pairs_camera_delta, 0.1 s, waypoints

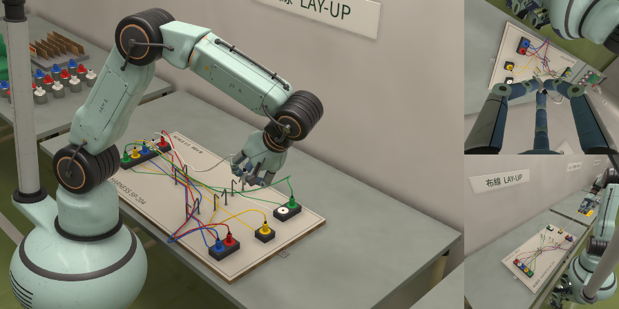R 30 40 1353, -38 45 81, -53 -82 21, 10, tips 0 -14 144, 11 6 146, -11 6 146. Base. Camera 1044, -1 -85 -52

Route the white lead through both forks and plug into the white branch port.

position x=-3 y=+1 z=-1 grip=-10 thumb thumb_x=+0 thumb_y=+0 thumb_z=+0 index index_x=-21 index_y=-5 index_z=-12 middle middle_x=+19 middle_y=-3 middle_z=-10 | base forward=+0 left=-1 turn_left=+0.0
